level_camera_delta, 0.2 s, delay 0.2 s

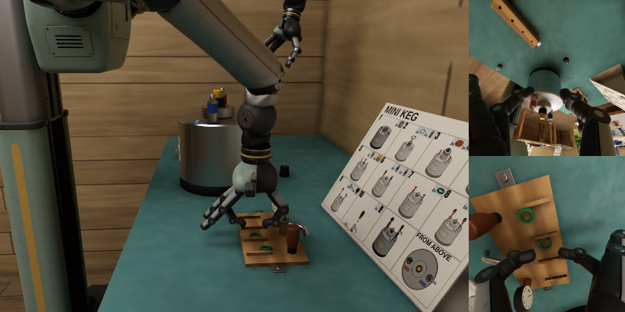R 42 357 706, -1 100 1, -100 -1 9, 32, tips 0 -26 129, 23 101 131, 0 24 131, -23 103 129. L 157 41 1297, -23 93 -27, 76 -1 -65, 41, tips 0 30 145, 23 -103 129, 0 -28 146, -23 -102 130. Base. Camera 388, 0 28 96, 100 0 0

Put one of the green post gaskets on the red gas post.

R500520500500500500501t500500501i500503497m500500500r500500500 L500500500t500500500i500500500m500500500r500500500 B500500500
